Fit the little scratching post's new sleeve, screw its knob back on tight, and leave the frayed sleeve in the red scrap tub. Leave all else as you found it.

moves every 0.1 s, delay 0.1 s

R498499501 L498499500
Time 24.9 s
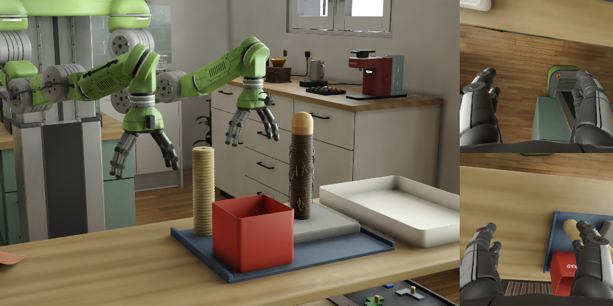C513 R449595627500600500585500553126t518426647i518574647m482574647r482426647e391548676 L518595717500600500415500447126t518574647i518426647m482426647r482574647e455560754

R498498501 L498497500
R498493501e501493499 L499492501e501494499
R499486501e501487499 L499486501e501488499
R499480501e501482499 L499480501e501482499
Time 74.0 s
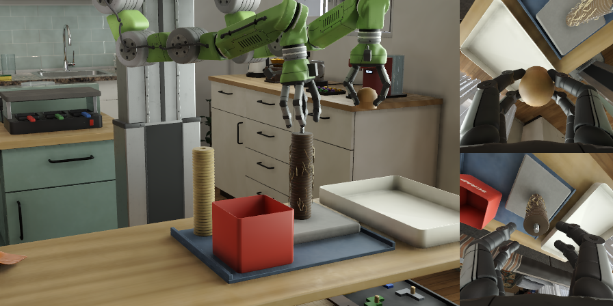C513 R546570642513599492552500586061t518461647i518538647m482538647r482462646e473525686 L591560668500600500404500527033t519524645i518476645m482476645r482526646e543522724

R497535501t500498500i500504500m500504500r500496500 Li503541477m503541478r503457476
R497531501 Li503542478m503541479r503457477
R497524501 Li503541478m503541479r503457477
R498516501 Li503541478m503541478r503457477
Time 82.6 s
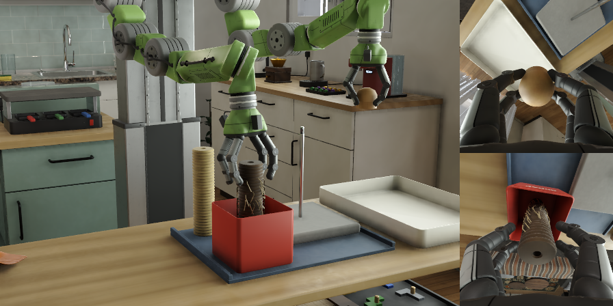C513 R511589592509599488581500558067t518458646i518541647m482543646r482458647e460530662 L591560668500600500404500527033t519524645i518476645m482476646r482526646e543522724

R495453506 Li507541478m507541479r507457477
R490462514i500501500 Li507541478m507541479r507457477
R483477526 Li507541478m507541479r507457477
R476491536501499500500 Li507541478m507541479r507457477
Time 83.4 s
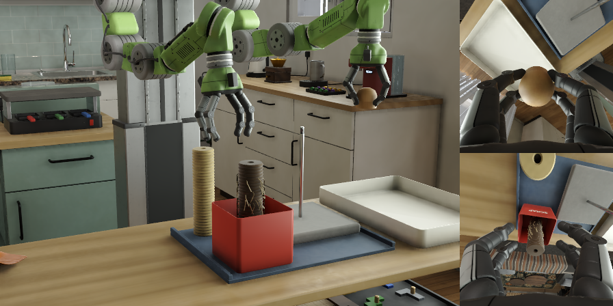C513 R497570613509599488581500559070t518457646i518543646m482543646r482457647e450534678 L590560668500600500404500527033t519524645i518476645m482475645r482525646e543522724

R471505543 Li507541478m507541479r507457477
R476504537501499501500 Li507541478m507541479r507457477
R482503527 Li507541478m507541479r507457477
R489502516 Li507541478m507541479r507457477
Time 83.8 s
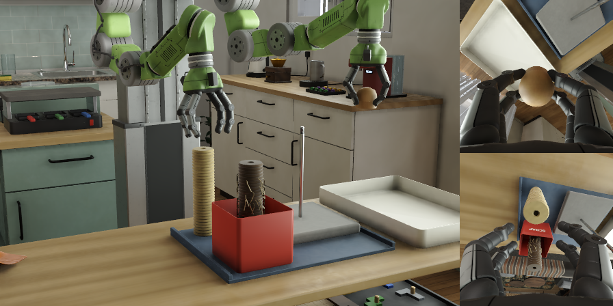C513 R486572630510599488580500560070t518457646i518543646m482543646r482457647e439540693 L590560668500600500404500527033t519524645i518476645m482475646r482525646e543522724

R495501507 Li507541478m507541479r507457477
Li507541478m507541479r507457477
Li507541478m507541479r507457477
Li507541478m507541479r507457477
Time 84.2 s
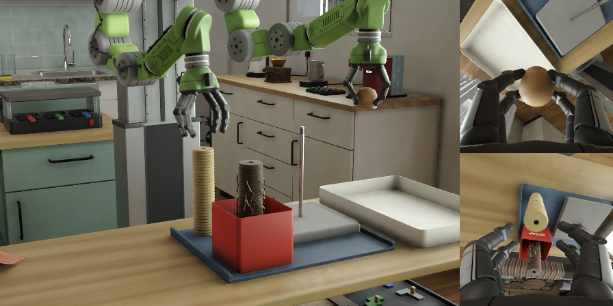C513 R485572632509599489580500560070t518457646i518543646m482543646r482457647e436541697 L591560668500600500404500527033t519524645i518476645m482475646r482525646e543522724

R498502502t500505500i500495500m500495500r500505500 Li507541478m507541479r507457477
R497506503t500504500i500494500m500494500r500506500 Li507541478m507541479r507457477
R497514503t500502500i500498500m500498500r500502500 Li507541478m507541479r507457477
R497524504t500502500i500497500m500497500r500503500 Li507541478m507541479r507457477
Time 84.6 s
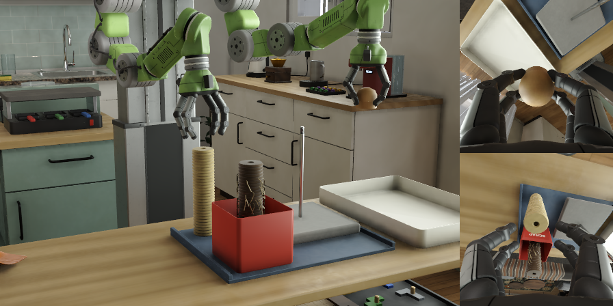C513 R484574633509599489580500560062t518460646i518539646m482539647r482461647e436541697 L591560668500600500404500527033t519524645i518476645m482475646r482525646e543522724

R497531503t500507500i500491499m500491499r500509499 Li507541478m507541479r507457477
R498535502t500502500i500497500m500497500r500503500 Li507541478m507541479r507457477
R499535501i500502500m500501500r500498500 Li507541478m507541479r507457477
R499531501 Li507541478m507541479r507457477
